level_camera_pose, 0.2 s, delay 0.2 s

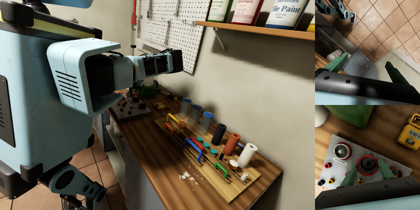R -96 459 908, 6 98 19, 94 1 -35, 60. L -689 337 915, 1 100 0, -91 1 42, 110. Base. Camera 538, 6 50 86, 99 -12 0
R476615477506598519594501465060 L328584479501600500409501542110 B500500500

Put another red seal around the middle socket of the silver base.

R476617477506598519594501465047
